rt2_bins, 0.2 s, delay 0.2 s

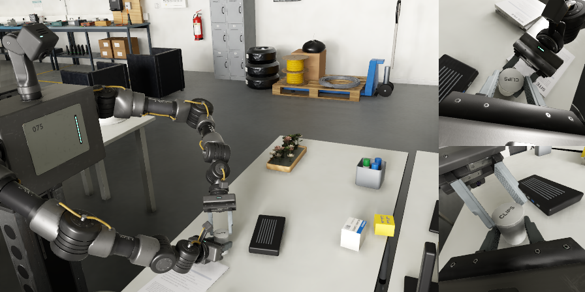R 587 180 33, 8 92 -38, 100 -8 0, 48. L 586 183 76, 38 -66 -64, -87 -49 0, 51. Camera 1141 -740 841, -46 79 -39, 87 48 -6

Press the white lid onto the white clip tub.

0 128 128 129 128 128 128 83 127 128 133 128 129 127 83
